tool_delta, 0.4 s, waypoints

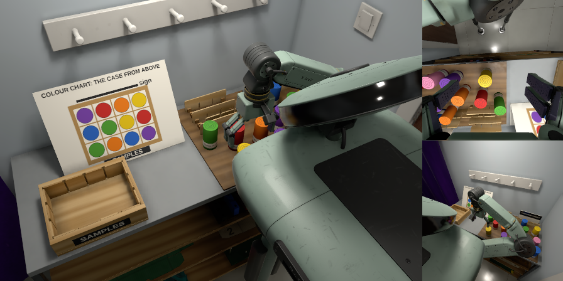R 125 690 668, 0 100 -1, -92 -1 -40, 120. Base. Camera 1709, 2 73 69, 100 -2 0

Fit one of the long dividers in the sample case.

R425367497501499503500
